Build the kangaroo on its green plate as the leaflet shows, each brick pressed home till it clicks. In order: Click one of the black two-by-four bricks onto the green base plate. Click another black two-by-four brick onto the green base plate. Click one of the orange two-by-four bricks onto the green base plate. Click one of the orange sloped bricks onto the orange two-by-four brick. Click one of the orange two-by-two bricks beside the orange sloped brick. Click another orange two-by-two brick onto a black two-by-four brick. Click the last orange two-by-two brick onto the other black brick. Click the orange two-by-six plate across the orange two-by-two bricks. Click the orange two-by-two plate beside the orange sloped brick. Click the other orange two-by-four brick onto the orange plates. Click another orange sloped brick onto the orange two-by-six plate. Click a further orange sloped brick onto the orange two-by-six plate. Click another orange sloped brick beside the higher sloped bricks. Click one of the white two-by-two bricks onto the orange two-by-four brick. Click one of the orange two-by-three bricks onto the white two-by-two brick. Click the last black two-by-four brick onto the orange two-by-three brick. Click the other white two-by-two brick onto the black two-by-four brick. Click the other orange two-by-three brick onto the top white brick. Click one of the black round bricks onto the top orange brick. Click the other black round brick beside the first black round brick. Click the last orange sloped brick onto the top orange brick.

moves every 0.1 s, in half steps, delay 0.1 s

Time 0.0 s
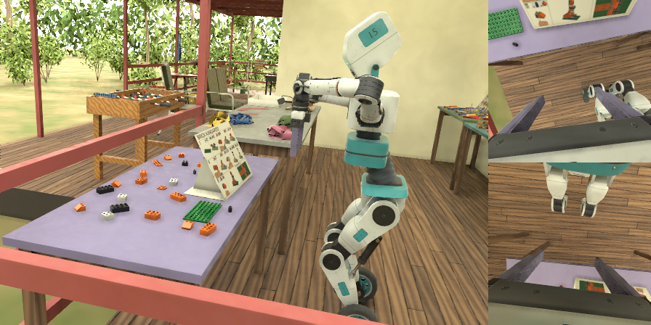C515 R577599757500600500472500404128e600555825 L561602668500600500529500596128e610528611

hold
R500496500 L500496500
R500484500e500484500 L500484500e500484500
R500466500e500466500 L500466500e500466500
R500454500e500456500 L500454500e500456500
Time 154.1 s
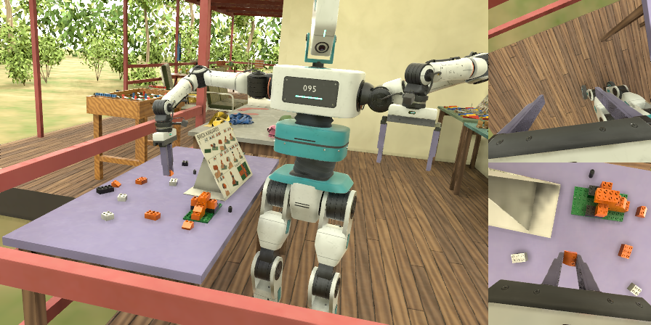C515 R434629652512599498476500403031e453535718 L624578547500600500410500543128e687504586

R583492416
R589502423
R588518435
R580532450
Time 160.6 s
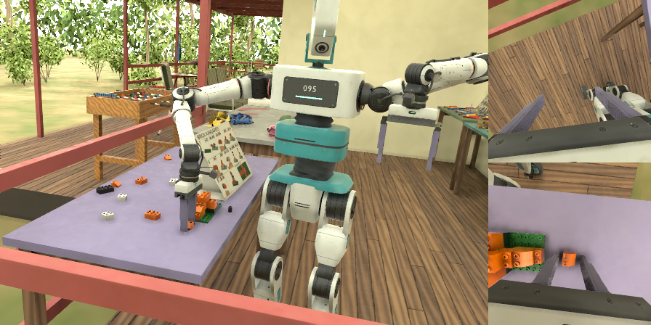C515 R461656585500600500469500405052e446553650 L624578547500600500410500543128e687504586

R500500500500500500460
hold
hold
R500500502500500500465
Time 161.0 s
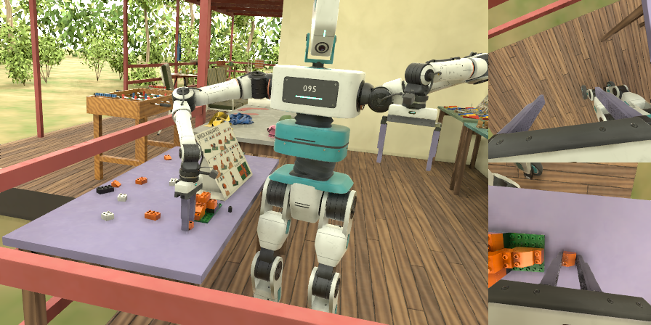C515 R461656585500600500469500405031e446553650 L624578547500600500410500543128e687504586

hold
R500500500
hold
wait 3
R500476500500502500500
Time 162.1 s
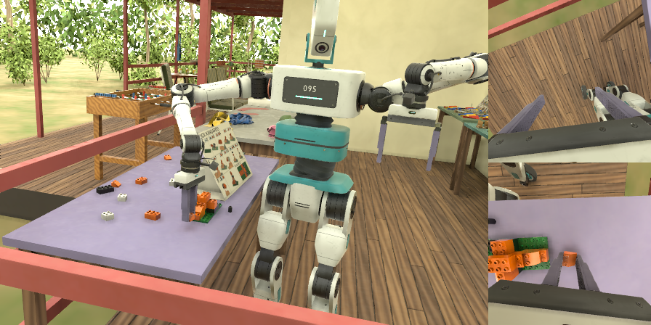C515 R462645587500600500447500415031e444548654 L624578547500600500410500543128e687504586

R516468529500578500500
R517474531500580498500
R517478531500580498500
R515482531500580500500
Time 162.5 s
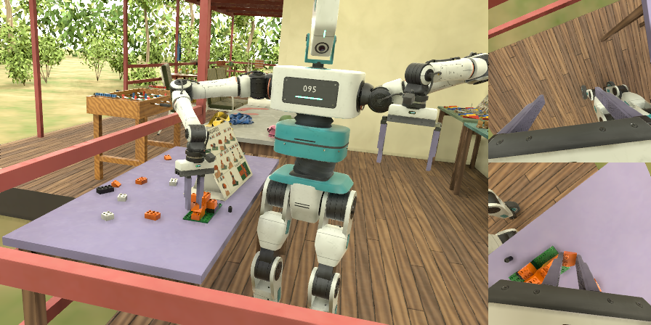C515 R465639594500600499408500460031e442546661 L624578547500600500410500543128e687504586

R516484529502580500500
R516484529500580498500
R515486531500580500500e496492524
R517488531500580500500e497490522
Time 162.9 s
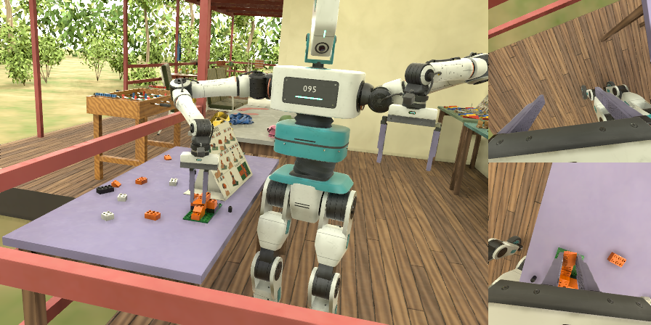C515 R469636600500600499402500519031e441545666 L624578547500600500410500543128e687504586

R517488531500580500500
R515488531500580498500
R517490531500580498500
R518492533502580500500
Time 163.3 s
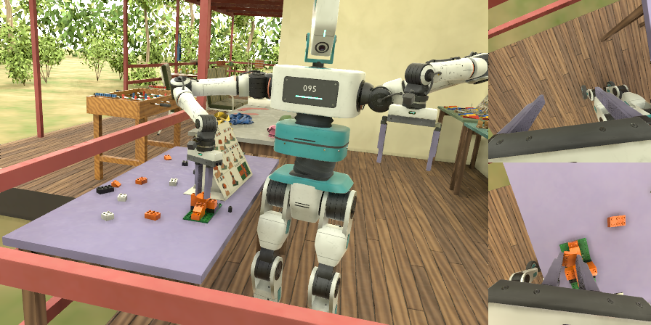C515 R472633607500600499430501571031e440545672 L624578547500600500410500543128e687504586

R518492533502580500500
R518492535500580500500
R519496540500580500500
R521500540500576500500
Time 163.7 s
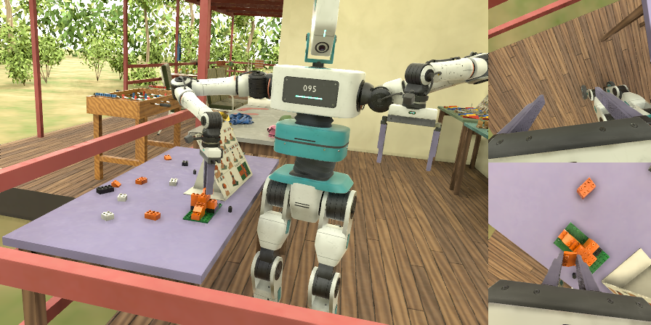C515 R476632615499600499483500599031e440545678 L624578547500600500410500543128e687504586

R521506540500570498500e502498523
R516518529500552498500e501496511
R509526515500530500500e500502500
R501518504502512500500e500510498
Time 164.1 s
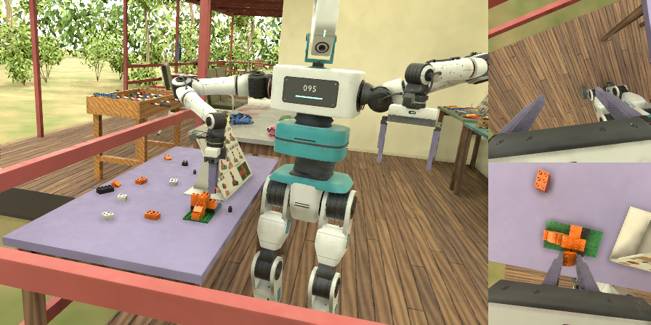C515 R480634621500600500520500598031e441545682 L624577547500600500410500543128e687504586

R500506500e500508502
R500500500500500500500
hold
R500502500
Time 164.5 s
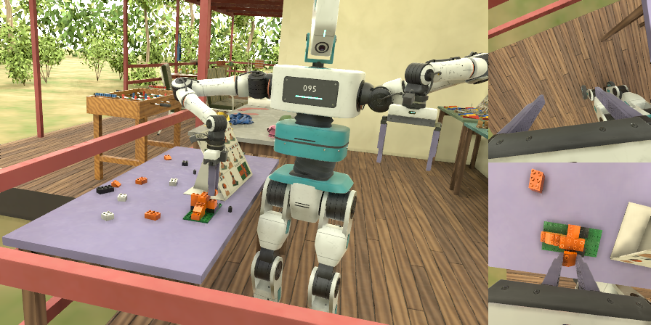C515 R480636621500600500523500597031e441546681 L624578547500600500410500543128e687504586

R500518500
R501530502
R500526502
R496518501
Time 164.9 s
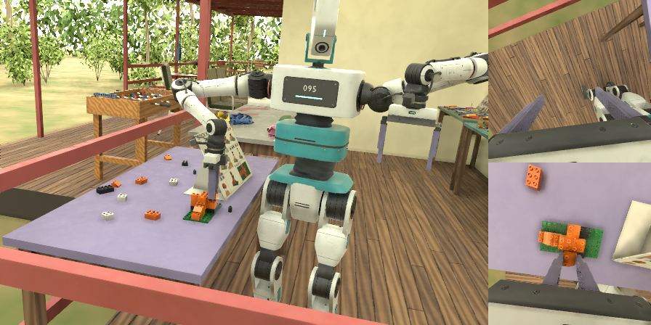C515 R480640621500600500523500597031e441548680 L624578547500600500410500543128e687504586

hold
R498504500
R500504500500502502500
R500508500
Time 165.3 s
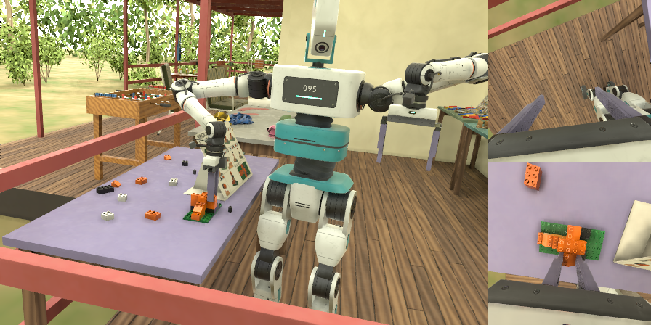C515 R479642621499600500524500597031e441548680 L624578547500600500410500543128e687504586

R500510500500500500500
R500516500
R500520500
R500524502
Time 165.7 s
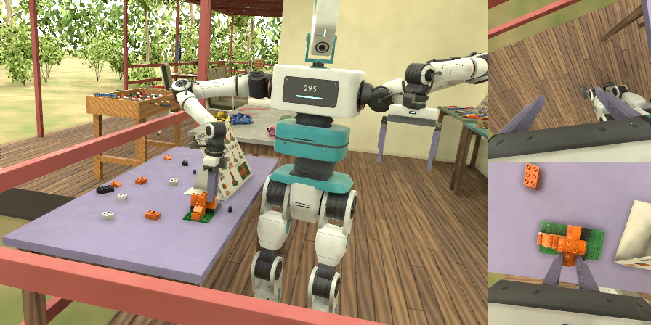C515 R479642621499600501524500597031e441548680 L624578547500600500410500543128e687504586

hold
R500522502
R500516502
R500512502
R500510502
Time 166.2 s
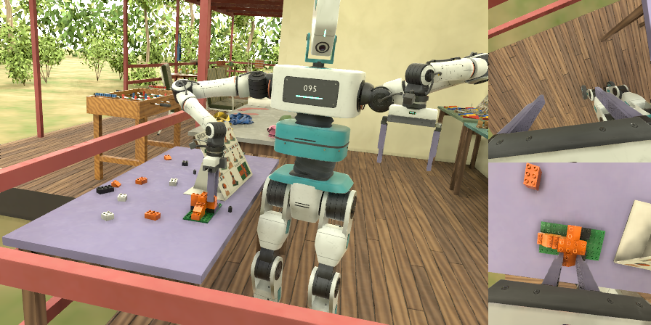C515 R479642621500600500524500597031e441548680 L624578547500600500410500543128e687504586

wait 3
R500504500
R500502500
R500508500
R500514500
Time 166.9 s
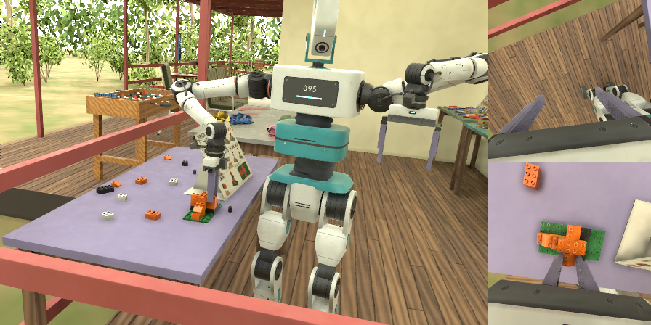C515 R479642621499600500524500597031e441548680 L624578547500600500410500543128e687504586

R500520502
R500522502
hold
R500520502
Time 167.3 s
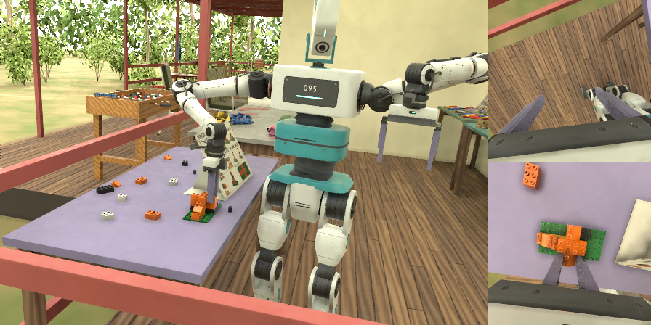C515 R479643621499600499524501597031e441549680 L624578547500600500410500543128e687504586

R500512502
R500504502
R500502502
hold
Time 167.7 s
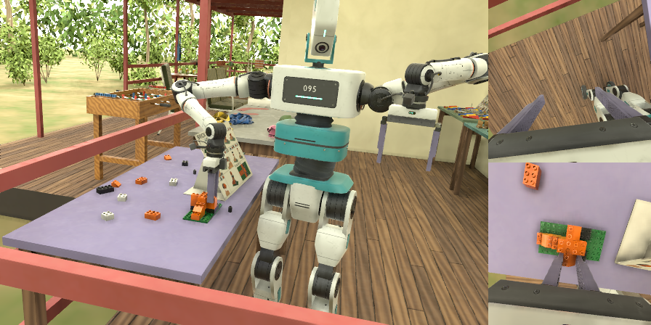C515 R479643621499600500524501597031e441549680 L624578547500600500410500543128e687504586

hold
hold
R500502500500500500515
R500502500500500500509
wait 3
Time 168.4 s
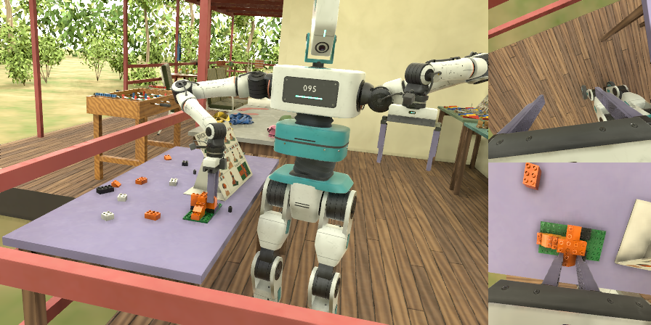C515 R479643621499600500524501597045e441549681 L624578547500600500410500543128e687504586

hold
R500496500
R500478500e498484500
R498456501e499476506
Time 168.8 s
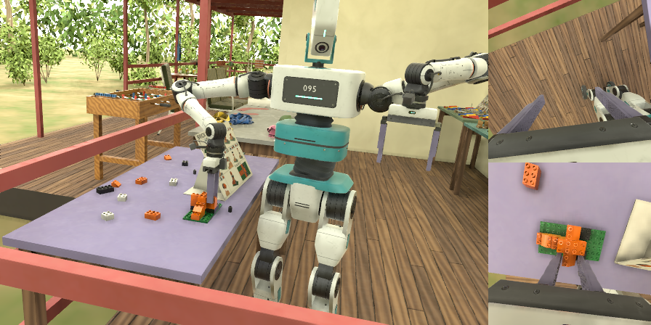C515 R479642622499600500524501597040e441549681 L624578547500600500410500543128e687504586

R484434508502500500500
R464422522501498502500
R435436537501498504500
R411462552503498505512
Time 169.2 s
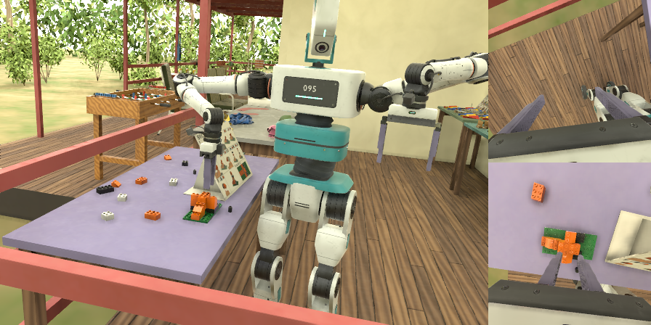C515 R471627626497600500523501597040e442540692 L624578547500600500410500543128e687504586

R395482558503498505500
R392494560502496507500
R394502560502496507500
R394506560502496507500
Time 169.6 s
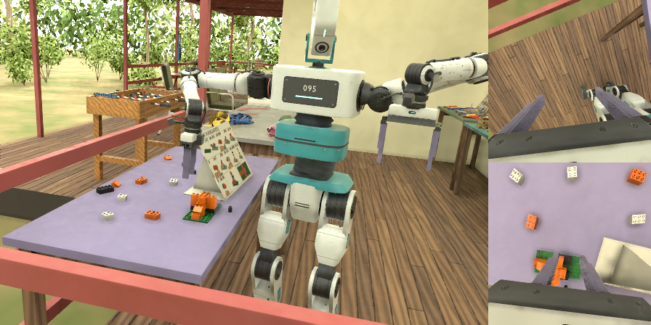C515 R449625639494600501521500598052e448535710 L624578547500600500410500543128e687504586

R392510560502496509500
R392514560502496509500e520494536
R395516558502496509500
R395518558502496509500
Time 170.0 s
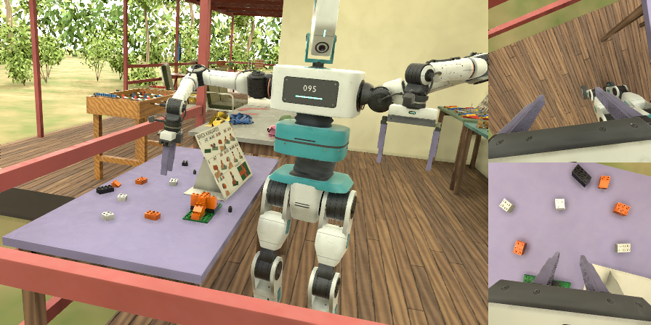C515 R425627652488599502518500598052e453533718 L624578547500600500410500543128e687504586

R394520560502498509500
R395522558500498508500
R395524556500496508500
R397526557502496509500
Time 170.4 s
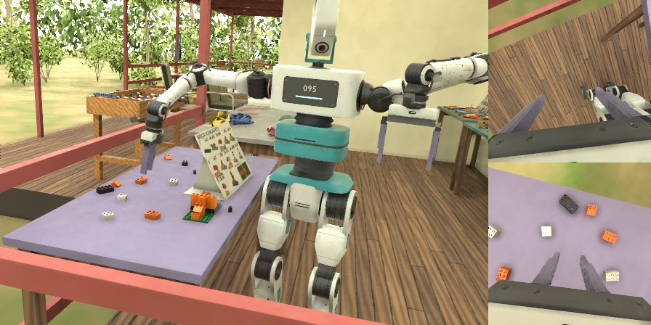C515 R402632665483599502515500599052e453533718 L624578547500600500410500543128e687504586

R397528557502496509500
R398530555500496508500
R404534552500498506500
R414536547500498506500
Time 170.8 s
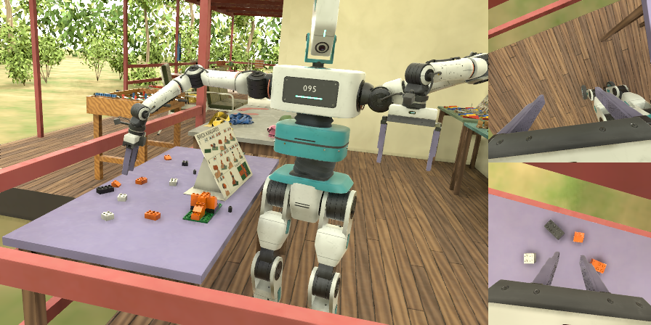C515 R383638676479598502513500599052e450534714 L624578547500600500410500543128e687504586

R438536532
R465532516
R484520504501500502500
hold
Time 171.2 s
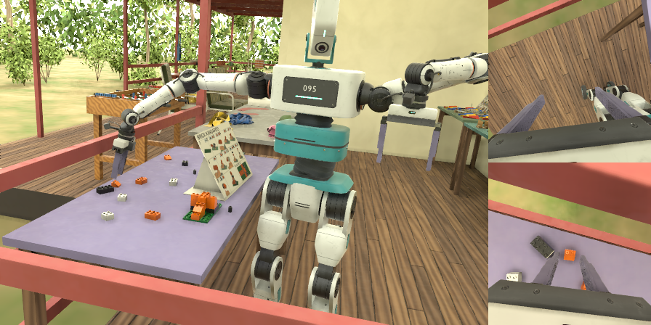C515 R371645682477597503512500599052e446539704 L624578547500600500410500543128e687504586

hold
hold
R500520500
R500540500
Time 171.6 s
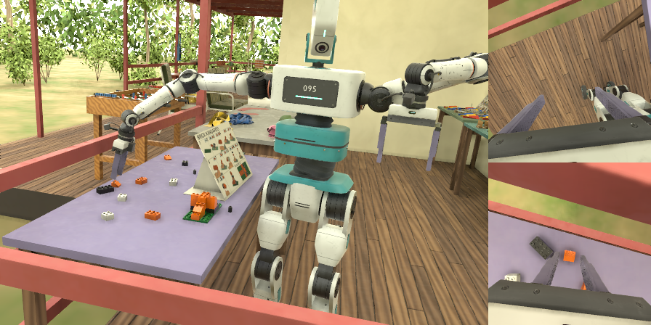C515 R371647682476597503512500599052e445540703 L624578547500600500410500543128e687504586

R500540500
R500528500
R500516500
R500510500
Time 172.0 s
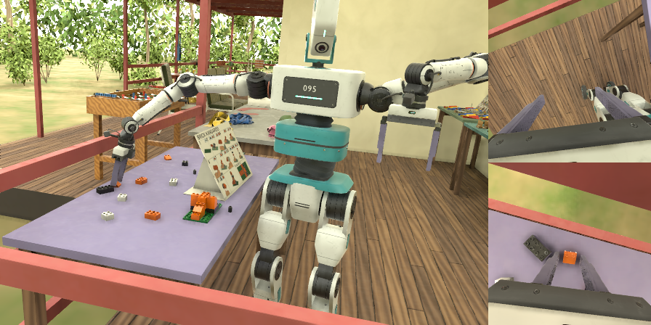C515 R371653682477597503512500599052e444543700 L624578547500600500410500543128e687504586

R500506500
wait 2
R500500500500500500460
R500500500500500500460
R500500500500500500460
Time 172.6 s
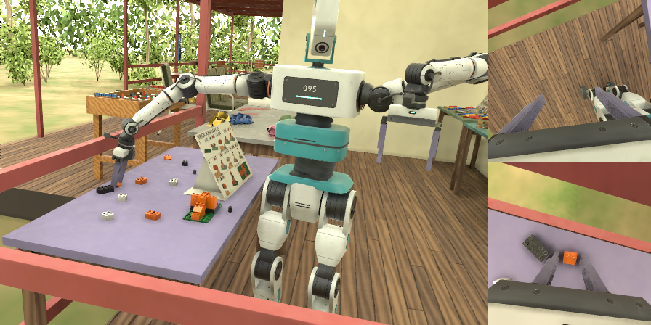C515 R371654682476597503513500599052e444543699 L624578547500600500410500543128e687504586

hold
R500500500500500500461
hold
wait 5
R502476499500498500500
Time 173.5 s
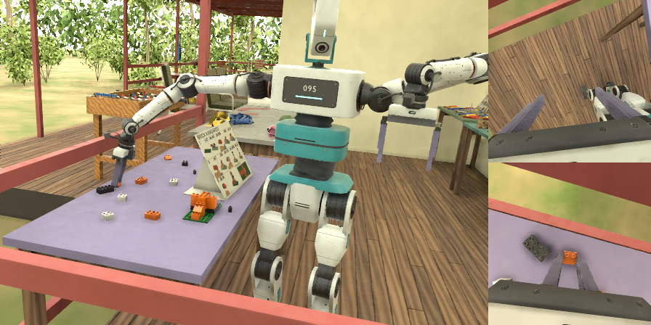C515 R371654682476597503512500599031e444543699 L624578547500600500410500543128e687504586

R507454496500492500500
R532452477500466500500
R560466457500440500500
R571474448498426500500
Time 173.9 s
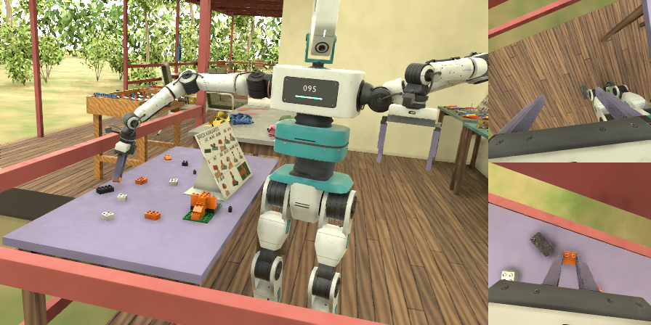C515 R376646679476597499495499600031e448536709 L624578547500600500410500543128e687504586

R571480448499420498500
R568484451500420498500
R565486454500420498500
R562486458499420498500
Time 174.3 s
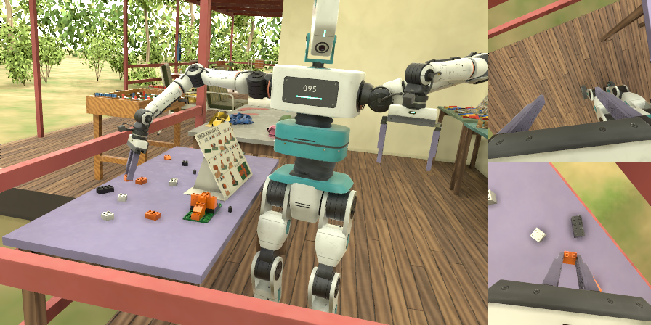C515 R391641668480597486440499580031e452532716 L624578547500600500410500543128e687504586

R560488459499420498500e510500517
R559488461499420498500e507508512
R559490463500420498500
R558490465500420500500
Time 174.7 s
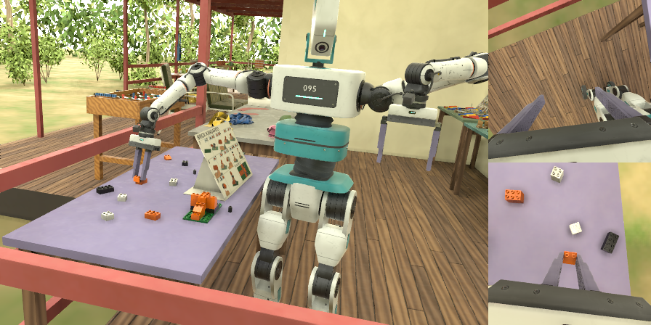C515 R404639659492597477405500531031e454532719 L624578547500600500410500543128e687504586

R556490465500420500500
R555490468500420498500
R555490468500420498500
R555492468500420500500
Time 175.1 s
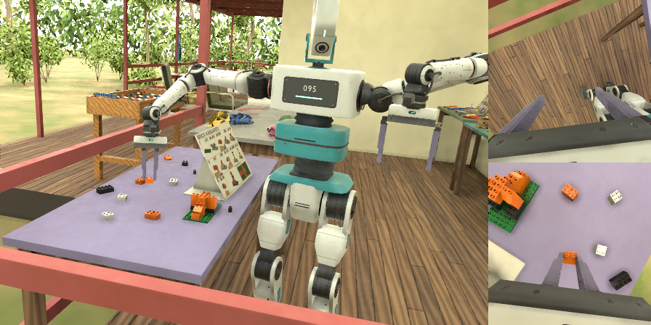C515 R415637653505597477402500479031e453533718 L624578547500600500410500543128e687504586

R555492470500420500500
R553492470500420498500
R552492472500420498500
R552492472500420500500
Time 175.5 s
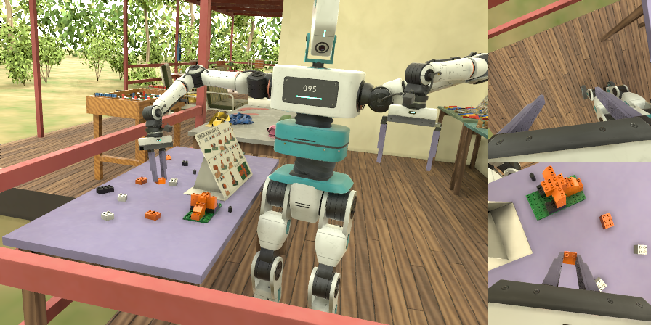C515 R428634645519597485438500422031e449535712 L624578547500600500410500543128e687504586

R552492472500422500500
R552492472500422500500
R553492470500422498500
R553492470500420498500
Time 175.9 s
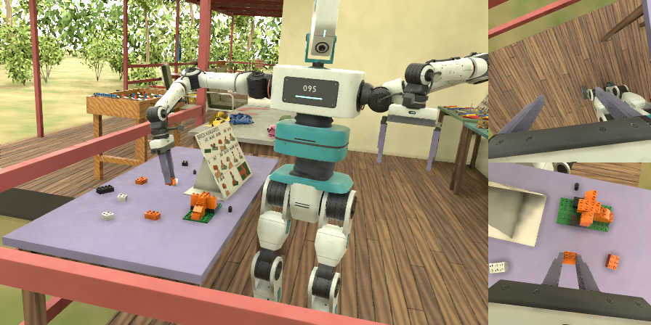C515 R439633639524597498493500400031e446538704 L624578547500600500410500543128e687504586

R553494470500420500500
R555494468500422500500e482510448
R556492465500422500500
R557492463500422500500
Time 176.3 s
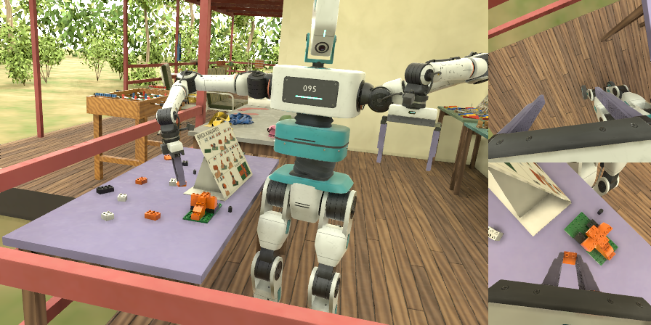C515 R451631632521597512551500414031e442540693 L624577547500600500410500543128e687503586

R563496462500422500500
R566498457500424500500
R562500458500432500500e496512419
R538502472500458500500
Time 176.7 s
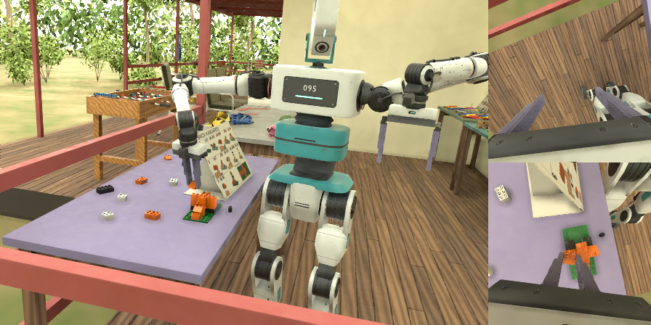C515 R463630624512597521587500451031e440543681 L624578547500600500410500543128e687503586

R513502491
hold
R500500502
R502502500500500500500
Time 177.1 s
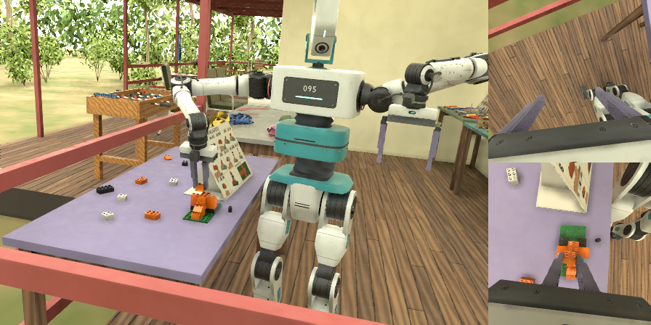C515 R468631621507597522595500468031e440544674 L623578547500600500410500543128e687504586

R510514494500490500500
R515524489500484500500
R510518492500488500500
hold
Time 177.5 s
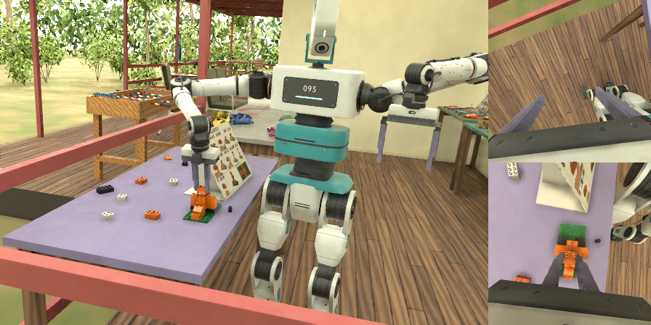C515 R470634620506597523597500475031e441546671 L624578547500600500410500543128e687504586

hold
hold
R502502500
R502506500
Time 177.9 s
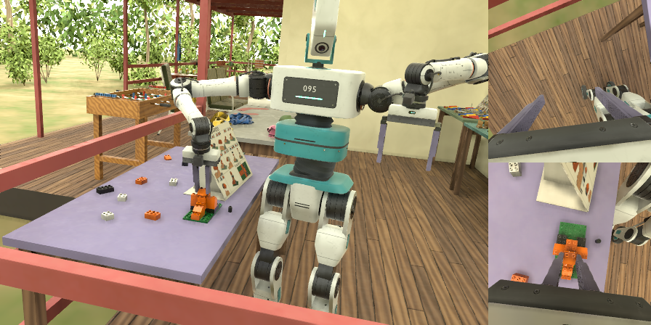C515 R470634619506597523597500476031e441546671 L624578547500600500410500543128e687504586

hold
R500504500
R500504500
R500506500
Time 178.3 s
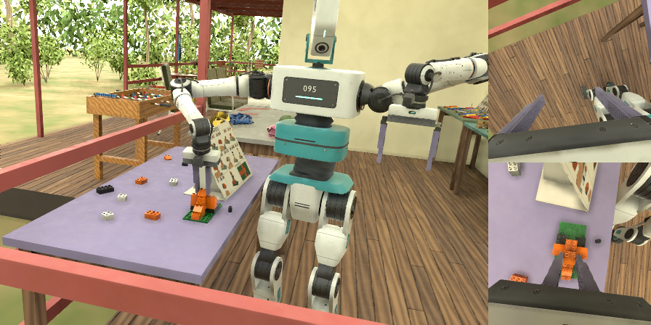C515 R471635620506597523597500476031e441546670 L624578547500600500410500543128e687504586

R500510500
R500512500
R500516500
R500520500
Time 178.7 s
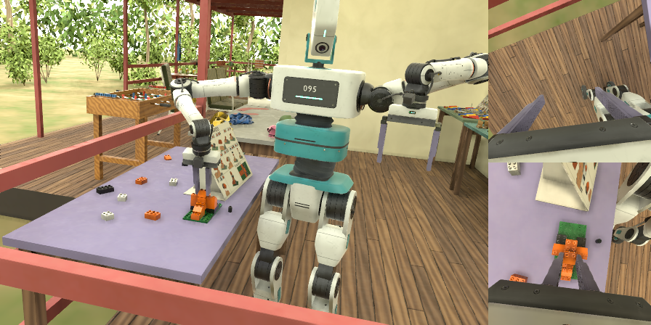C515 R471636620506597523597500476031e441547670 L624578547500600500410500543128e687504586

hold
R500514500
R500508500
R500504500
R500502500
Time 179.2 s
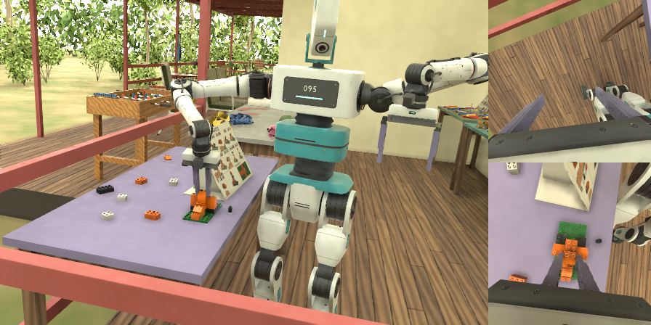C515 R471636620506597523597500476031e441547670 L624578547500600500410500543128e687504586

hold
hold
R500502500500500500515
R500502500500500500509
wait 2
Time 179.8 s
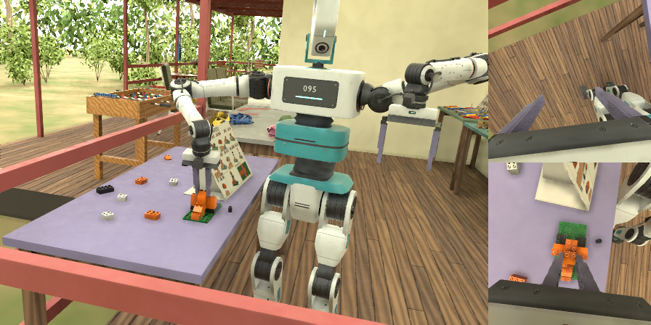C515 R471636620506597523597500476044e441547670 L624578547500600500410500543128e687504586

R500488500
R500468500
R480460499498506500500
R447466499498518501500
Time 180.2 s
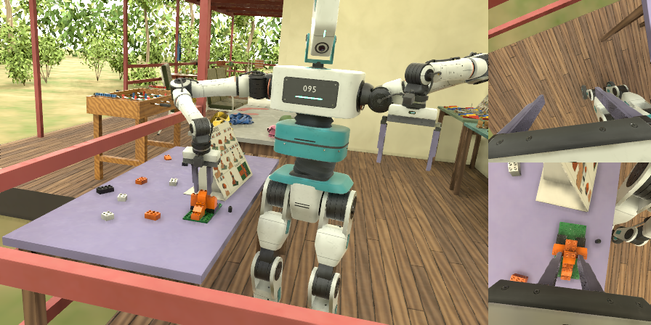C515 R470632619506597523597500476040e440545672 L624578547500600500410500543128e687504586

R413482501496530501500
R394498503493540502500
R387508507493548504513
R386512511492552506500
